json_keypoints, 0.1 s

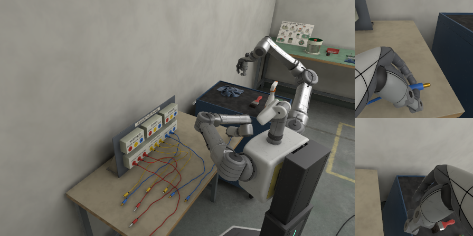R 595 -354 462, 5 16 -98, 96 -29 0, 9, tips 17 32 122, 18 69 124, 6 47 80, -10 43 72. L 524 -291 36, 26 -53 -81, -90 -44 0, 2, tips 18 -38 122, 19 -63 123, 7 -48 68, -11 -45 61. Base. Camera -469 951 1171, 67 -50 -54, -59 -80 1
{"right": {"points": [588.6, -373.8, 580.3, 580.8, -349.7, 462.1, 608.9, -358.4, 462.1], "thumb": [16.7, 32.4, 122.0], "index": [18.0, 69.4, 123.5], "middle": [6.4, 46.7, 80.3], "ring": [-10.5, 43.3, 71.7]}, "left": {"points": [493.2, -227.6, 132.9, 514.7, -296.2, 36.2, 534.3, -286.7, 36.2], "thumb": [17.6, -37.5, 121.7], "index": [18.7, -62.9, 123.5], "middle": [7.2, -48.1, 68.5], "ring": [-10.8, -45.2, 60.9]}, "base": [0.0, 0.0, 0.000]}

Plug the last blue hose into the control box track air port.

{"right": {"points": [588.9, -373.6, 580.7, 581.2, -349.7, 462.5, 609.1, -358.3, 462.5], "thumb": [16.6, 32.6, 122.0], "index": [17.9, 68.9, 123.4], "middle": [6.2, 47.2, 80.1], "ring": [-10.5, 43.3, 71.8]}, "left": {"points": [503.5, -199.8, 139.6, 535.3, -263.9, 42.8, 551.7, -252.4, 42.6], "thumb": [17.6, -43.0, 120.2], "index": [19.7, -56.9, 121.0], "middle": [7.2, -48.5, 67.9], "ring": [-10.8, -46.0, 60.5]}, "base": [0.1, 0.0, 0.000]}
